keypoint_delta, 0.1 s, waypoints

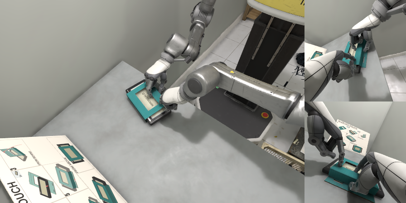R -55 692 477, -14 89 -43, -79 -36 -50, 17, tips 15 27 134, 17 74 135, 7 48 69, -11 46 62. L 32 669 385, 13 99 -4, 95 -13 -30, 0, tips 27 -85 102, 31 -119 131, 6 -44 69, -11 -41 64. Base. Camera 725, -8 84 53, 100 10 0

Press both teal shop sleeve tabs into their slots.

R500500500487493491515506509t501520495i502480494m500501499r500500500 L500500500501500500501500500t500500500i500501500m500501500r500500500 B500500500
